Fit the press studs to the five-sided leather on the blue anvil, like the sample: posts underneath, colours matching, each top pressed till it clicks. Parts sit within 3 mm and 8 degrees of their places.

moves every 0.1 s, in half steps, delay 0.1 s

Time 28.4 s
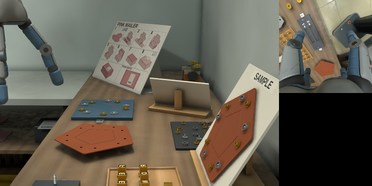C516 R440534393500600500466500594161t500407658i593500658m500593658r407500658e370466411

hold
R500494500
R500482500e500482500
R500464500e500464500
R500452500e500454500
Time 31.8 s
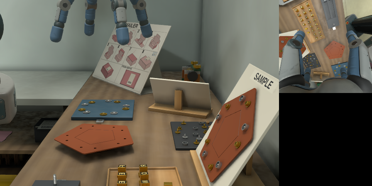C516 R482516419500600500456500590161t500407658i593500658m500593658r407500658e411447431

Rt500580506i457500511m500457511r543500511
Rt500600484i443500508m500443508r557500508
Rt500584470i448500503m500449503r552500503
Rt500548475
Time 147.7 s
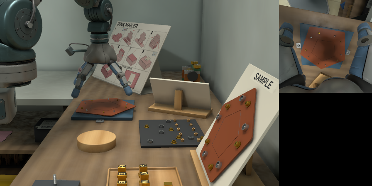C516 R467572529500600500560500580161t500382642i618500642m500617642r382500642e442459481

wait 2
Rt500501501m500499500
Rt500507506i502500499m500494505r498500499
Rt500516511i504500497m500485511r495500497
Rt500521513i501500500m500479513r498500499
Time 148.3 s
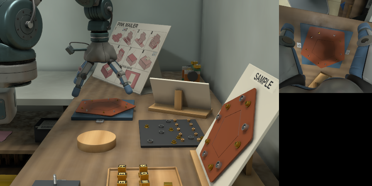C516 R467572529500600500560500580161t500386645i619500641m500615644r381500642e442459481

Rt500518510i504500497m500481511r496500497
Rr498500499
Ri504500498
Rr498500499
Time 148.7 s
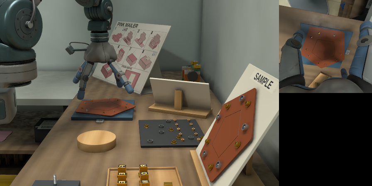C516 R467572529500600500560500580161t500406657i623500638m500594657r377500639e442459481

hold
R503500496t500513500m500487500
R505500493
R513500486500498500500t500512500m500488500
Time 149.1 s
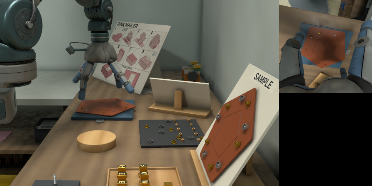C516 R468572529500600500560500580156t500413658i624500638m500588658r376500638e442459481

R518502479500496500500t500512500m500489500
R524502470500492500500t500512500m500488500
R530502464500488500500t500512500m500488500
R533502461499488498500t500512500m500489500
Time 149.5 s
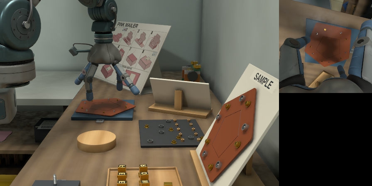C516 R473573523500600500555500583123t500430657i624500638m500572658r376500638e444459478

R532504459499486498500t500512500m500489500
R532504459499486498500t500512500m500488500
R534504458500486500500t500512500m500489500
R532504459498486501500t500512500m500488500
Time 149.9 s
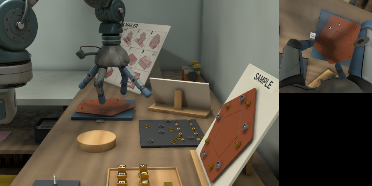C516 R479573515501600500547500588099t500443658i624500638m500561658r376500638e445459474

R532502459499488498500t500512495m500488500
R533502461499488498500t500512484m500488496
R534502458499486498500t500511477m500488486
R533504461499486498500t500512476m500488480
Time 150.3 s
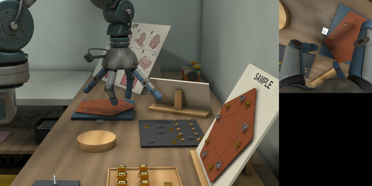C516 R487574505501600499537500593065t500461643i624500638m500545654r376500638e448459469

R533504461499486498500t500511484m500487474
R533504461500486500500t500511492m500489480e510508476
R534506458500488500500t500509497m500490488e511512475
R532506459499488498500t500513499m500491495
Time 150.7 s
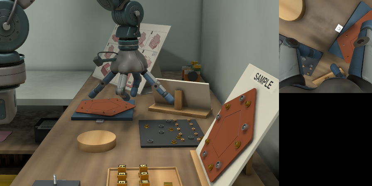C516 R493575498502600500528500596040t500473628i624500638m500532630r376500638e450460466

R533506461499486498500t500506500m500488499
R533508461499486498500t500505500m500488499
R532508459499486498500m500499499
R529510463499486498500t500504499i498500502m500499498r502500502
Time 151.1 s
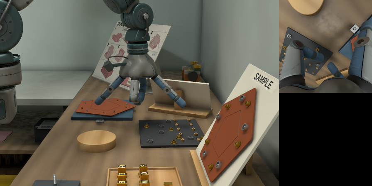C516 R500577488503600499517500599019t500482627i624500638m500519627r376500638e454462461

R524512470500488500500t500500499i499500500m500499500r501500500
R517512481500488500500t500501499i499500501m500495499r501500501
R508510491499490498500t500501498i496500504m500494497r505500504
R503508496499494498500i493500506m500495496r507500506
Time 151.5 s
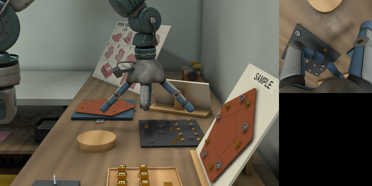C516 R504579483503600500508500600015t500483626i623500640m500517626r377500639e457464459

Rt500500501i501500499m500500501r499500499
Rt500500501i502500498m500500501r499500499
Rt500499502i505500496m500502503r495500496
Rt500501500i499500500m500499500r499500500
